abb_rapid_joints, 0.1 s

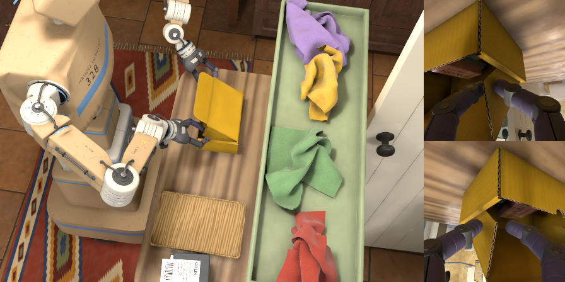R joints 84 36 -105 121 -33 -49 28, 452 -100 100, 64 38 -67, -51 86 0, 26, tips 0 -21 146, 0 21 147. L joints 79 36 -98 119 -38 -51 28, 462 100 98, 65 -36 -67, 48 88 0, 0, tips 0 7 145, 0 -8 147. Torso joints 466. Base. Camera 584 -960 1646, -6 48 -88, 99 14 1
T_ROB_R: MoveAbsJ [83.5,36.2,-104.9,121.5,-33.2,-49.3,28.3], vmax, fine, tool0;
T_ROB_R: g_MoveTo 25.8;
T_ROB_R: Set_thumb [0.0,-21.5,146.2];
T_ROB_R: Set_index [0.0,21.0,147.0];
T_ROB_L: MoveAbsJ [78.5,35.6,-97.9,119.3,-38.0,-50.9,28.1], vmax, fine, tool0;
T_ROB_L: g_MoveTo 0.0;
T_ROB_L: Set_thumb [0.0,6.8,145.1];
T_ROB_L: Set_index [0.0,-8.2,147.0];
Set_torso [465.8];
Set_base [0.0,0.0,0.0];

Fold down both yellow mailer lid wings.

T_ROB_R: MoveAbsJ [85.7,42.7,-105.9,130.9,-36.1,-51.1,31.5], vmax, fine, tool0;
T_ROB_R: g_MoveTo 25.2;
T_ROB_R: Set_thumb [0.0,-21.3,146.3];
T_ROB_R: Set_index [0.0,20.0,147.0];
T_ROB_L: MoveAbsJ [78.3,35.5,-98.1,118.9,-37.5,-50.7,27.5], vmax, fine, tool0;
T_ROB_L: g_MoveTo 0.5;
T_ROB_L: Set_thumb [0.0,-0.2,142.7];
T_ROB_L: Set_index [0.0,10.8,137.0];
Set_torso [466.9];
